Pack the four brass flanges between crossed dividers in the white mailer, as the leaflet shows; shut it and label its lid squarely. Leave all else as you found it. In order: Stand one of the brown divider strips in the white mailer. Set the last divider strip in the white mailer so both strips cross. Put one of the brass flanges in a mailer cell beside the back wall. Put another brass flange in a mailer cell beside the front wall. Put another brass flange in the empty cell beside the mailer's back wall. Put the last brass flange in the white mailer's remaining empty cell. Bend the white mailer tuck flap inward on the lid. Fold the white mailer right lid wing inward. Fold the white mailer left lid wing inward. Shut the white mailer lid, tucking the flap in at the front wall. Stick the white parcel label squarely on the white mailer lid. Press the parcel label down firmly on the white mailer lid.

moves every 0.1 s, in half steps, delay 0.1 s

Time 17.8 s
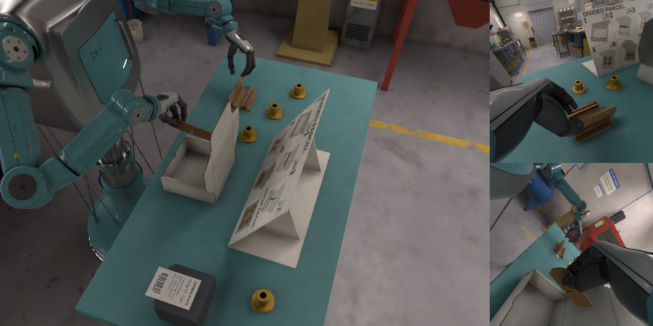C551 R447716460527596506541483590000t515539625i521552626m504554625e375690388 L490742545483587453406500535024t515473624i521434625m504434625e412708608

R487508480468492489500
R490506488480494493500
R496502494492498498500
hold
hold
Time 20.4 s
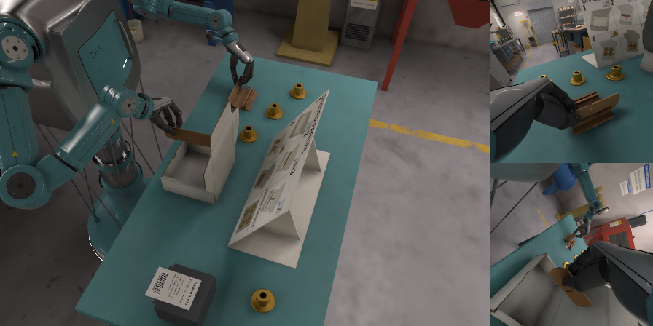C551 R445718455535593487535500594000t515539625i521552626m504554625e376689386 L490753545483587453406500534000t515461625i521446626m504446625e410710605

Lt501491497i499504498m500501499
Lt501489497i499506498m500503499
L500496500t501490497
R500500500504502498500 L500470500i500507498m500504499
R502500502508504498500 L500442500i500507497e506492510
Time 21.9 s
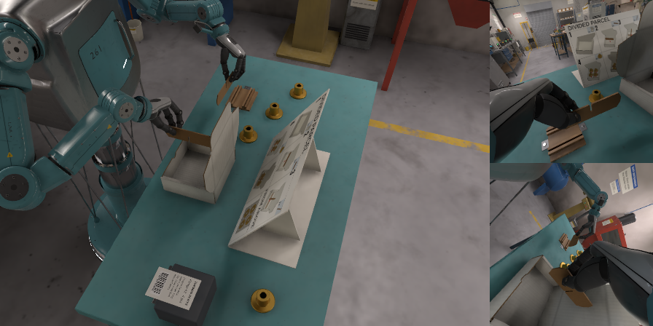C551 R445718456537593492539492592000t515539625i521552626m504554625e372689386 L481733521483587454406500534000t515460624i521446625m504446625e414714596

L463502405
L463502405
L463502405
L463502405
Rt503512496i500492497m501495497 L463502405m501504498e498512430
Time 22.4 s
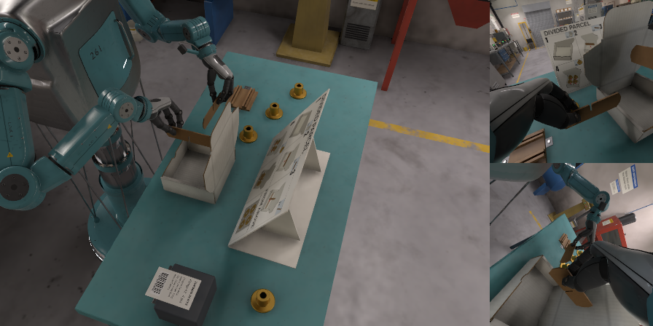C551 R445718456537593492539492592000t515539625i521552626m504554625e372689386 L472733496483587454406500535000t515460624i521446625m504446625e414721577

L463500405e520500447
L463500405e541492461
L465502405e549486462
L465504405e550482454
L467502411e538484447
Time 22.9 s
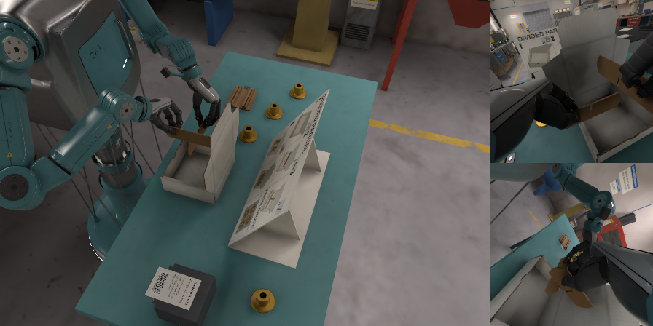C551 R445718456537593492539492592000t515539625i522552626m505553624e372689386 L462734470483587454406500534000t515460624i521446625m504446625e423718564

L478500445e517492465
hold
hold
L500500502
R500500500
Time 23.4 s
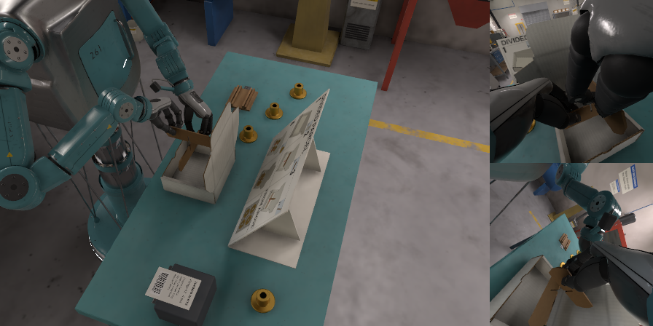C551 R445718456537593492539492592000t515539625i522552626m505553624e372689386 L458734461483587453406500534000t515460624i521446625m504446625e426717559

R506502498 L504502498500500498500
R514508496500498502500 L514506496500500496500
R520512495498496504500 L522510495500498494500
R524512493 L524512495500496494500
R518520495498498502500 L518522495
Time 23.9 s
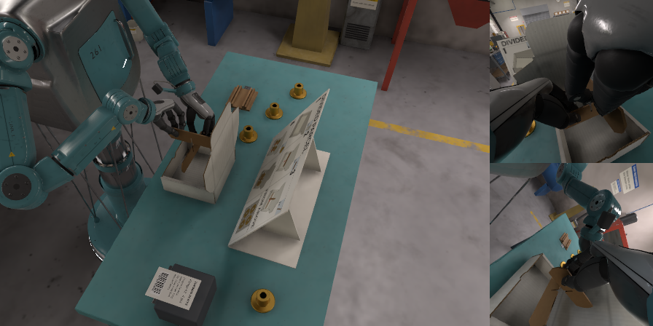C551 R448720455535593492537494593000t515539625i522552626m505553624e375689387 L462735460486587454406503534000t515460624i521446625m504446625e426717558

R508536496 L508538498
R502548500 L502550500500500498500
R500552500 L500554502
R500552500 L500552500
R500552500 L500548500
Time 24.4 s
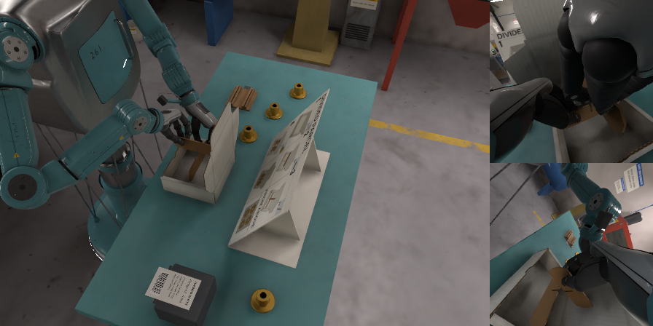C551 R450730454534594492537495593000t515539625i522552626m505553624e373693389 L463747460488588454406504533000t515460624i521446625m504446625e423718559

R498550500 L500538500
R500544498 L498530500
R500536500 L498518500
R500528500 L500508500
R500524500m500496499
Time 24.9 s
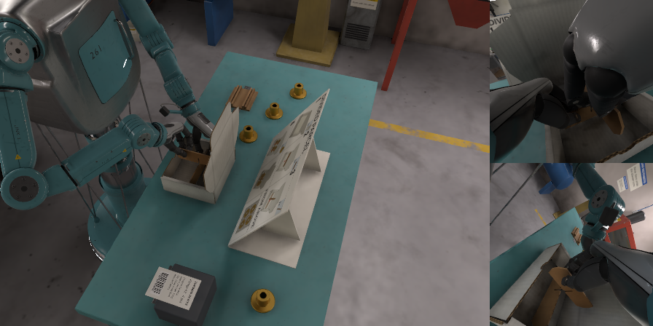C551 R450741454535593492537495593000t515539625i522552626m505553624e371696391 L463754459488588453406504533000t515460624i521446625m504446625e421719559

R500520500
R500522500
R500524500
R500526500
R498528500
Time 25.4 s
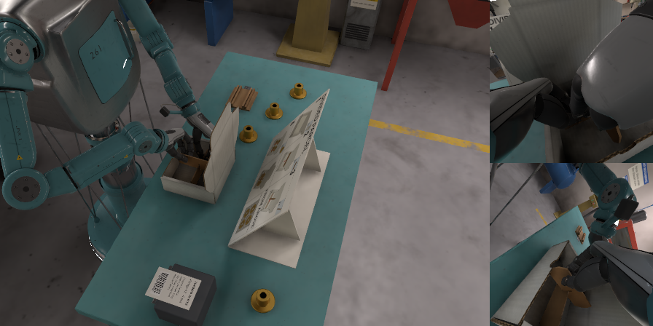C551 R450748454535593492537494593000t515539625i522552626m505554625e370697392 L463755459488588453406504533000t515460624i521446625m504446625e421719559

R500528500
R500528500 Li499506498m500505497
R500520500t501506498i499496499m500498499 Lt501495498i499503499m500502498
R500510500t499500500i500499500m500499500 Lt500499500i501500500m500500501
Rt500499500i500501500m500501500 Lt500501500i500499500m500499501
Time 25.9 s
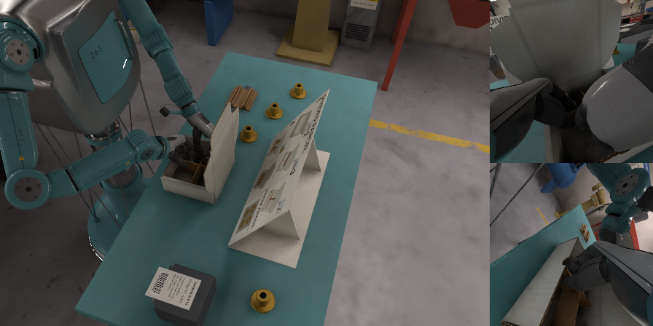C551 R450755454535593492537495593000t515539625i522553626m505554625e370699394 L463755459488588453406504533000t516460624i521446625m504446625e421719559

Rt500498500i500503501m500502500 Lt500502500i500498500m500498500
Rt500498500i500503500m500503500 Lt500502500i500498500m500497500
Rt500498500i501507501m500503500 Lt500503500i500497500m500497500
Rt500495499i500509499m500506500 Lt500505500i500496500m500495500
Ri500510500m500504500
